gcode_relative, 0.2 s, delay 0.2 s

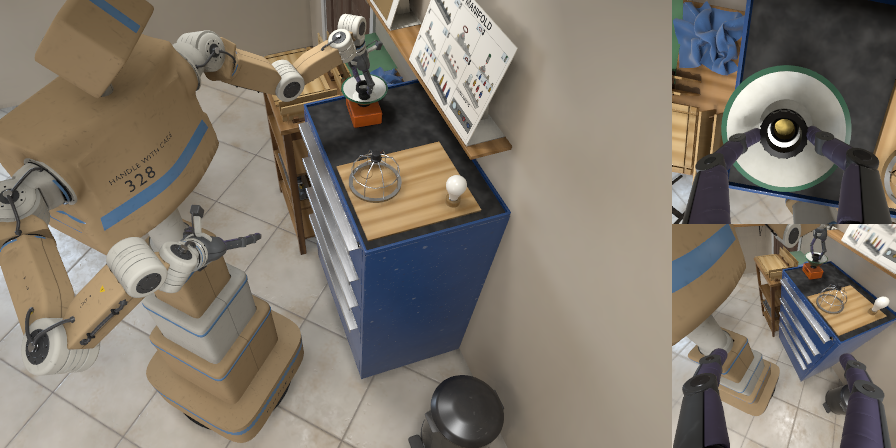R 316 -72 341, -24 73 -64, 94 34 4, 126, tips 0 -74 146, 0 74 147. L 238 758 129, 10 17 -98, 85 -52 0, 48, tips 0 32 146, 0 -32 146. Base. Camera 862 -518 1227, -31 52 -79, 88 48 -3

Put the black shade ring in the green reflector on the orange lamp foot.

T2 G91 G1 X0.3 Y0.6 Z-4.5 A0.0 B0.0 C0.0 S33.0
